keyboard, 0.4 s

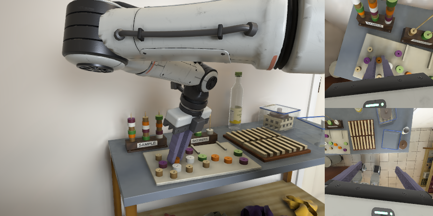R 520 44 651, 0 100 0, 99 0 14, 128. L 36 319 624, -22 94 25, 76 0 65, 21. Base. Camera 343, 0 26 96, 100 1 0

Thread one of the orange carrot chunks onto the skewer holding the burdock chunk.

L> d1 r17 w3 e1 x10
